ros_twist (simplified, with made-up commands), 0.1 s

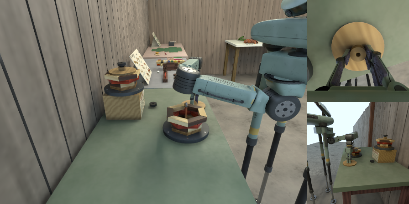R 240 -477 31, 0 -1 -100, -83 -55 0, 40. Base. Camera 949 362 531, -41 -81 -42, -88 47 -4

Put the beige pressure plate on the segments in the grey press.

twist: {linear: {x: 0.000, y: 0.000, z: 0.039}, angular: {x: 0.00, y: 0.00, z: 0.00}}
gripper: {position: 0.028}
cmd_vel: {linear: {x: 0.000, y: 0.000}, angular: {z: 0.00}}
